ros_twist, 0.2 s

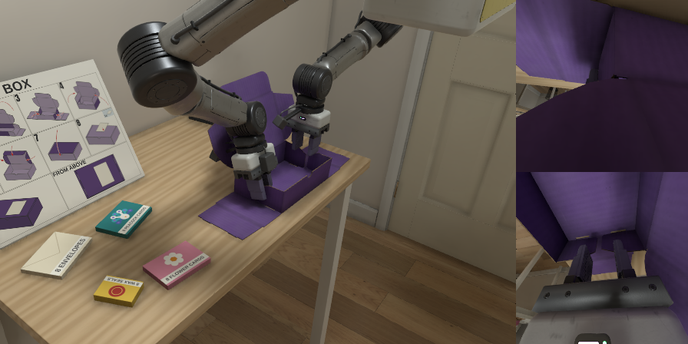R 278 -63 869, 0 0 -100, 100 -2 0, 36. L 268 136 832, -31 0 -95, -2 -100 0, 16. Base. Camera -238 873 1408, 50 -71 -51, -80 -60 5

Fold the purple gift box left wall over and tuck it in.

right_twist: {linear: {x: 0.000, y: 0.000, z: 0.000}, angular: {x: 0.00, y: 0.00, z: 0.00}}
right_gripper: {position: 0.037}
left_twist: {linear: {x: -0.003, y: 0.020, z: 0.011}, angular: {x: 0.01, y: -0.01, z: -0.01}}
left_gripper: {position: 0.013}
cmd_vel: {linear: {x: 0.000, y: 0.000}, angular: {z: 0.00}}
